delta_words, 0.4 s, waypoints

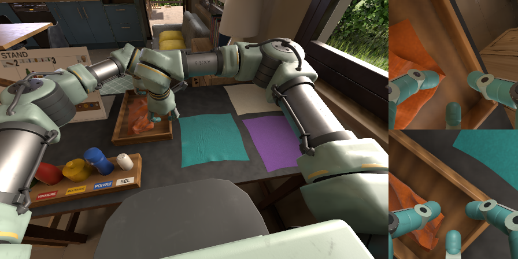R -116 371 402, -12 93 36, 17 37 -91, 32, tips 0 -24 147, 20 12 147, -21 12 146. L -231 402 628, -7 84 53, -17 -53 83, 36, tips 0 26 147, 23 -13 147, -23 -13 147. Base. Head -10 48. Camera 471, 0 75 66, 100 0 0

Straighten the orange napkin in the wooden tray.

R left 62 down 26 away 37 tipaway 4 tipleft 1 open 1t500500500i500500500m500500500 L right 2 down 8 near 1 tipnear 1 ccw 1i500500500m500500500 B500500500 E500500
